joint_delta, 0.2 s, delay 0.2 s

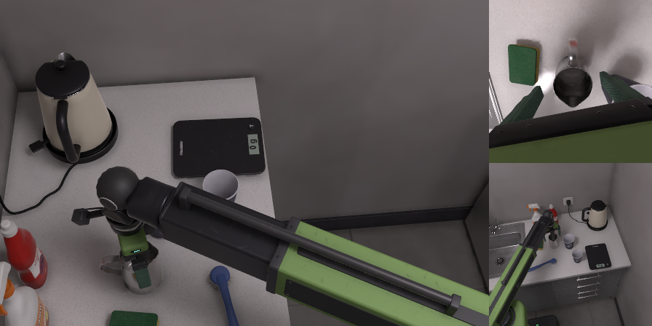R joints 30 168 0 -90 -43, 648 -343 110, 0 0 -100, 22 -97 0, 110. Torso joints 776. Camera 506 227 1258, -7 -56 -83, -100 10 1

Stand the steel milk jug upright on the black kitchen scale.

T467
